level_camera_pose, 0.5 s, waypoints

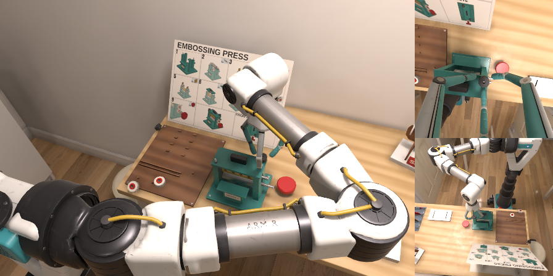R 83 785 608, 0 100 0, 71 0 -71, 43, tips 0 -28 200, 24 14 199, -24 14 200. Base. Camera 936, -7 75 66, 100 9 0
R521696402500600500571500429043t500500500i500500500m500500500 B500500500

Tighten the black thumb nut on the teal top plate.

R521695402500600500595500531043i501500500 B500501500
